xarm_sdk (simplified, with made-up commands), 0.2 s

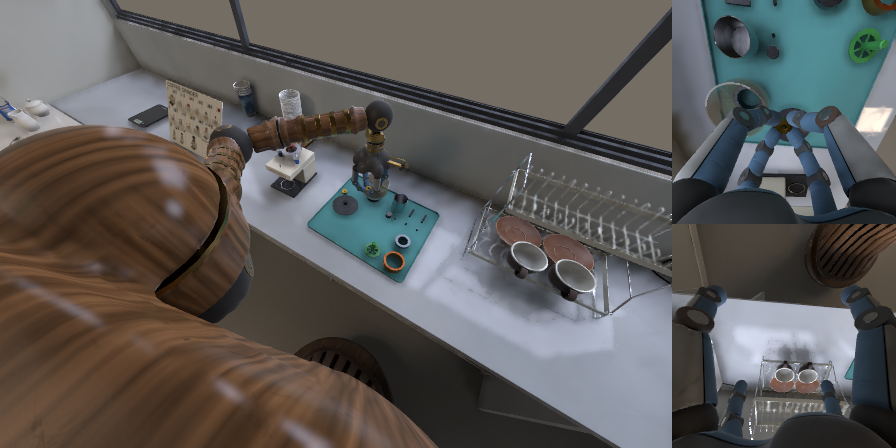R 365 -470 1303, 0 0 -100, 61 79 0, 195, tips 0 -110 179, 109 0 179, 0 109 179, -109 0 179. L 664 288 1029, 1 -2 -100, -64 -76 1, 19, tips 0 19 178, 19 0 178, 0 -19 179, -19 0 178. Base. Camera 94 40 1656, 47 33 -82, 57 -82 0
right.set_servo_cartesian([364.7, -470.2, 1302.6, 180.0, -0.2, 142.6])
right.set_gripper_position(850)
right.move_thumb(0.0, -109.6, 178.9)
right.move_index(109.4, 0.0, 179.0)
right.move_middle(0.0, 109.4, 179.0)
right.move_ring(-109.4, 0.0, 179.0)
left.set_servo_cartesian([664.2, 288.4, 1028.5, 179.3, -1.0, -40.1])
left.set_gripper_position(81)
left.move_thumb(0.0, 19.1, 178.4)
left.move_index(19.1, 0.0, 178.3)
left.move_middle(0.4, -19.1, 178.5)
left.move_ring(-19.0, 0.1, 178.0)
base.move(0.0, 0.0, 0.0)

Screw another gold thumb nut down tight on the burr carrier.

right.set_servo_cartesian([364.7, -469.8, 1302.5, 180.1, -0.1, 142.6])
left.set_servo_cartesian([659.2, 337.9, 1040.9, 179.4, -0.9, -26.8])
left.set_gripper_position(15)
left.move_thumb(0.0, 8.0, 172.1)
left.move_index(2.9, 0.1, 169.1)
left.move_middle(-0.2, -1.9, 169.3)
left.move_ring(-2.9, 0.0, 168.7)
